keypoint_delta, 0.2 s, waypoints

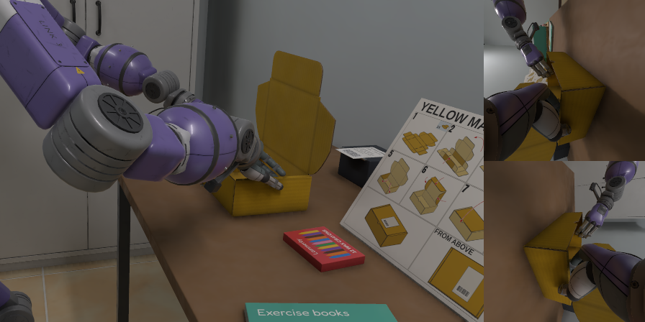R 92 347 950, 74 61 29, -37 0 93, 4, tips 13 36 124, 20 55 126, 4 56 125, -12 51 122. L 0 347 1170, 73 61 31, -39 0 92, 5, tips 12 -34 124, 21 -53 125, 4 -54 125, -12 -49 122. Base. Camera 1172, 3 31 95, 100 -8 0

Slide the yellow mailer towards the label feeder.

R500501500498501503501501495t505519493i500488496m500495498r500497499 L500500500501500496498500505t503480493i499512495m501507497r501503499 B500500500
